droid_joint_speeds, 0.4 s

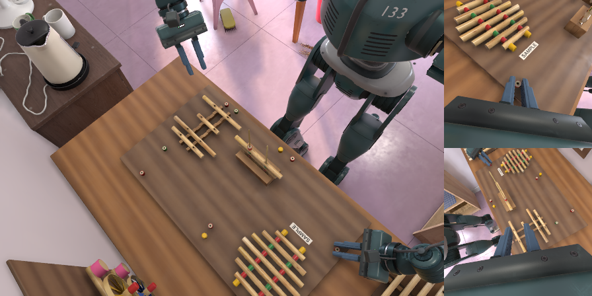R joints 121 73 -109 113 -58 67 -36, 428 -236 1115, 18 54 -82, 95 -32 0, 25. L joints 58 74 -87 95 -54 35 -70, 462 309 858, 35 -61 -72, -87 -50 0, 14. Torso joints 424. Base. Camera 679 217 1721, -21 -36 -91, -72 68 -10

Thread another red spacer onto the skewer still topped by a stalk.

[0.00, 0.00, 0.00, 0.00, 0.00, 0.00, 0.00, 0.77, 0.01, 0.02, 0.00, 0.02, -0.01, 0.01, 0.02, 1.00, 0.000, 0.000, 0.000, 0.000]
